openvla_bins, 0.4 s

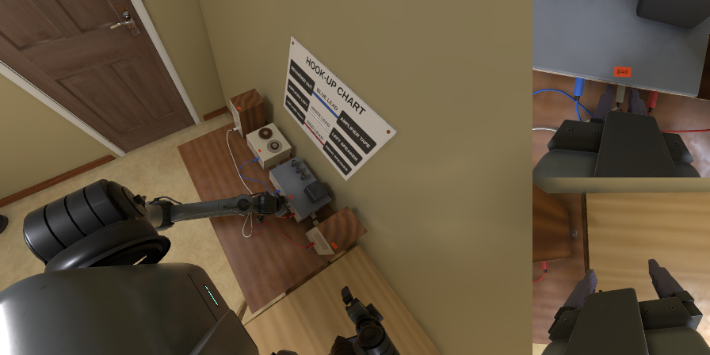R 310 430 602, 26 18 95, 66 68 -31, 94. L 84 127 831, 41 14 90, 51 79 -35, 30. Base. Head 49 66. Camera 866, 0 -41 -91

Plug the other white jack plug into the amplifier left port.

128 128 128 128 128 128 255 107 127 96 128 128 128 82 128 128 128 128 128
